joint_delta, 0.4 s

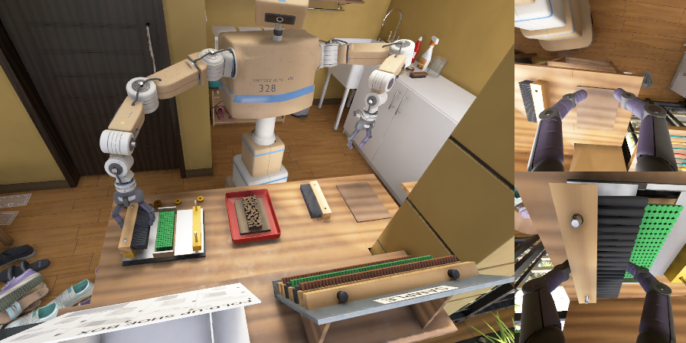R joints 72 72 -89 50 -59 10 -4, 372 -668 895, 24 -2 -97, 26 97 5, 74, tips 0 -47 146, 0 44 146. L joints 111 45 -117 119 -72 6 68, 340 303 987, 0 0 -100, 6 100 0, 40, tips 0 29 146, 0 -28 147. Torso joints 571. Base. Camera 1025 -570 1689, -65 35 -68, 41 91 8

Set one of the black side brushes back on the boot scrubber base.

R495498500499506500502486t500528496i500461491 L499504498498500498494503t500503500i500497500 B500500500
